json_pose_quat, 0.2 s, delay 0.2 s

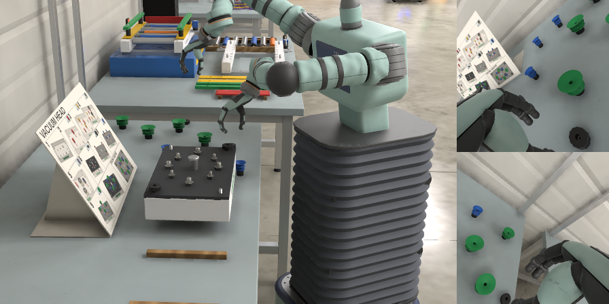R 471 -290 218, 0 0 -100, 64 -77 0, 38, tips 12 14 104, 20 64 106, 6 65 105. L 414 -76 81, 0 1 -100, -100 -8 0, 45, tips 13 -11 105, 20 -68 106, 5 -68 105. Base. Camera 1134 1682 750, -35 -86 -37, -93 37 0
{"right": {"position": [0.471, -0.290, 0.218], "rotation": [0.001, 0.941, 0.339, -0.001], "gripper": 0.038, "thumb": [0.012, 0.014, 0.104], "index": [0.020, 0.064, 0.106], "middle": [0.006, 0.065, 0.105]}, "left": {"position": [0.414, -0.076, 0.081], "rotation": [0.005, -0.735, 0.678, 0.004], "gripper": 0.045, "thumb": [0.013, -0.011, 0.105], "index": [0.020, -0.068, 0.106], "middle": [0.005, -0.068, 0.105]}, "base": [0.000, 0.000, 0.000]}

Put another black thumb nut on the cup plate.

{"right": {"position": [0.471, -0.289, 0.218], "rotation": [0.002, 0.941, 0.340, 0.000], "thumb": [0.013, 0.014, 0.104]}, "left": {"position": [0.410, -0.101, 0.071], "rotation": [0.002, -0.721, 0.693, 0.001], "gripper": 0.044}}
